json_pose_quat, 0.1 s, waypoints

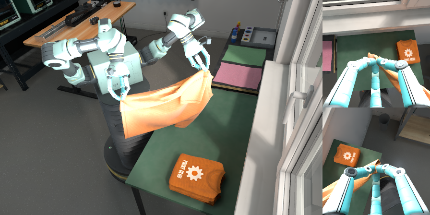R 499 -90 444, 48 -22 -85, -80 -52 -31, 2, tips 0 -10 144, 7 3 144, -8 4 144. L 508 324 446, 44 33 -83, 85 -45 27, 0, tips 0 9 144, 6 -5 144, -4 -5 143. Base. Camera 1298 -212 1094, -69 26 -68, 42 90 -9
{"right": {"position": [0.499, -0.090, 0.444], "rotation": [0.028, -0.828, 0.490, -0.271], "gripper": 0.002, "thumb": [0.000, -0.010, 0.144], "index": [0.007, 0.003, 0.144], "middle": [-0.008, 0.004, 0.144]}, "left": {"position": [0.508, 0.324, 0.446], "rotation": [0.018, -0.801, -0.525, -0.287], "gripper": 0.000, "thumb": [0.000, 0.009, 0.144], "index": [0.006, -0.005, 0.144], "middle": [-0.004, -0.005, 0.143]}, "base": [0.000, 0.000, 0.000]}

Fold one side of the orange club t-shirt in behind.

{"right": {"position": [0.507, -0.103, 0.451], "rotation": [0.035, -0.830, 0.483, -0.278], "gripper": 0.008, "thumb": [0.000, 0.005, 0.135], "index": [-0.014, -0.008, 0.128], "middle": [0.013, -0.008, 0.128]}, "left": {"position": [0.507, 0.310, 0.452], "rotation": [0.018, -0.791, -0.536, -0.294], "gripper": 0.010, "thumb": [0.000, -0.007, 0.134], "index": [-0.014, 0.008, 0.128], "middle": [0.013, 0.008, 0.128]}}
